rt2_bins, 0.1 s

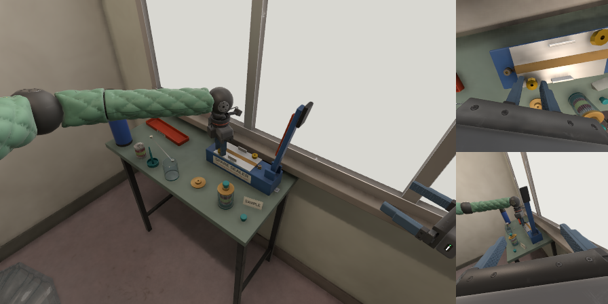R 655 -392 991, 59 80 -7, 80 -59 -5, 110. L 871 122 798, 0 -1 -100, -66 -75 0, 33. Camera 198 -157 1408, 71 26 -65, 36 -93 1

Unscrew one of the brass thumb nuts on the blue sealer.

0 128 128 128 128 128 128 0 128 128 128 128 128 134 255
